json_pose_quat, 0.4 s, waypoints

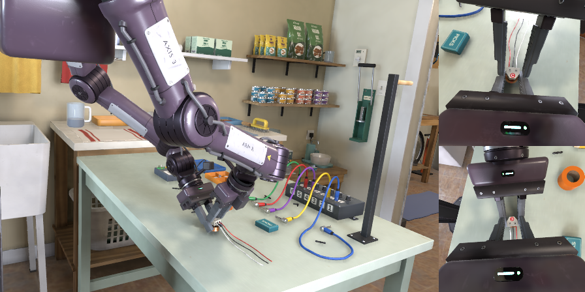R 456 32 51, -15 50 -85, 95 30 1, 32. L 455 39 18, 21 -69 -69, -95 -30 1, 28. Base. Camera -64 -783 448, 52 83 -20, 85 -51 8
{"right": {"position": [0.456, 0.032, 0.051], "rotation": [0.215, -0.569, -0.777, -0.164], "gripper": 0.032}, "left": {"position": [0.455, 0.039, 0.018], "rotation": [0.236, 0.743, -0.541, 0.314], "gripper": 0.028}, "base": [0.000, 0.000, 0.000]}

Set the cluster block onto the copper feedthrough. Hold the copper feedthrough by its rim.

{"right": {"position": [0.455, 0.034, 0.053], "rotation": [0.213, -0.569, -0.778, -0.159]}, "left": {"position": [0.455, 0.039, 0.017], "gripper": 0.000}, "base": [0.001, 0.000, 0.000]}
